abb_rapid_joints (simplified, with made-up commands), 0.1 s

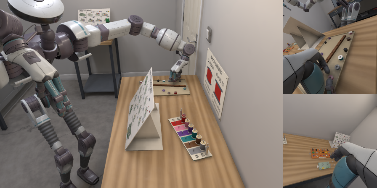R joints 113 60 -44 119 -104 105 -131, 636 -292 1269, 0 0 -100, 100 0 0, 119, tips 21 -14 152, 30 130 154, 6 130 155. L joints 108 89 -105 70 136 -86 -124, 451 744 812, 0 -6 -100, 6 100 -6, 8, tips 24 -38 133, 26 -78 135, 8 -54 92. Torso joints 417. Base. Camera 1231 -547 1643, -56 64 -53, 77 64 -4
T_ROB_R: MoveAbsJ [113.3,59.8,-44.4,118.8,-104.4,105.2,-131.1], v10, fine, tool0;
T_ROB_R: g_MoveTo 119.0;
T_ROB_R: Set_thumb [21.3,-13.6,151.9];
T_ROB_R: Set_index [30.0,129.6,153.6];
T_ROB_R: Set_middle [5.7,130.3,154.5];
T_ROB_L: MoveAbsJ [107.9,89.4,-104.7,69.9,135.6,-86.2,-123.9], v10, fine, tool0;
T_ROB_L: g_MoveTo 7.7;
T_ROB_L: Set_thumb [24.1,-38.2,133.0];
T_ROB_L: Set_index [26.3,-78.2,135.4];
T_ROB_L: Set_middle [8.4,-54.4,92.4];
Set_torso [417.2];
Set_base [0.0,0.0,0.0];

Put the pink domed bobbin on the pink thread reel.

T_ROB_R: Set_index [30.0,129.5,153.6];
T_ROB_R: Set_middle [5.7,130.2,154.5];
T_ROB_L: MoveAbsJ [107.8,89.4,-104.8,69.9,135.6,-85.9,-124.0], v30, fine, tool0;
T_ROB_L: g_MoveTo 7.8;
T_ROB_L: Set_thumb [24.2,-38.2,133.0];
T_ROB_L: Set_index [25.7,-77.7,135.3];
T_ROB_L: Set_middle [8.4,-54.4,92.5];
Set_base [0.1,0.1,0.0];
